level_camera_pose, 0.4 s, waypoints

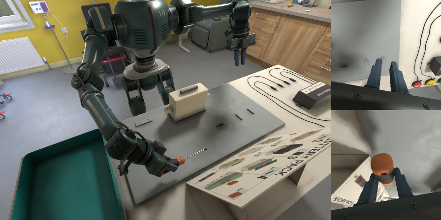R 0 490 238, 57 81 13, -50 22 84, 32. L 349 361 683, 20 96 -20, 97 -17 16, 17. Base. Camera 571, -2 70 71, 100 3 0
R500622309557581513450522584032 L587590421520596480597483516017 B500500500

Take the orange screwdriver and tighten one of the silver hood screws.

R500608314562578513430547553000
